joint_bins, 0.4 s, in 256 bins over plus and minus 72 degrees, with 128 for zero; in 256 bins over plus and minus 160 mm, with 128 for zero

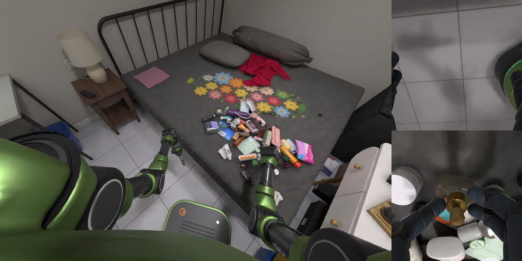R joints 9 7 81 -39 -77 -94, 529 -358 58, 11 0 -99, -4 100 0, 25, tips 0 -21 145, 12 21 146, -12 20 147. L joints 10 13 63 24 -106 36, 483 247 -7, 5 0 -100, -69 -73 -3, 126, tips 0 75 145, 12 -74 147, -12 -74 147. Torso joints 453. Base. Camera 103 18 947, 55 14 -82, 25 -97 0

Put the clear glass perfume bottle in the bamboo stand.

128 128 128 128 128 128 33 128 127 128 128 123 128 128 123 128 128 128 128 128 128 128 255 128 128 128 128 128 128 128 128 128 128 128 128 128
